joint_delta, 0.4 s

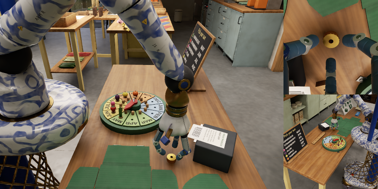R joints 4 47 18 104 -24 33 -114, 514 78 46, 0 0 -100, -80 60 0, 41, tips 0 -29 147, 25 14 147, -25 15 147. Torso joints 584. Base. Camera 565 -410 527, -26 83 -50, 96 29 0

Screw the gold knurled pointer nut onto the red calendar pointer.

R494506494501495488507501i500500500m500500500 B500500500
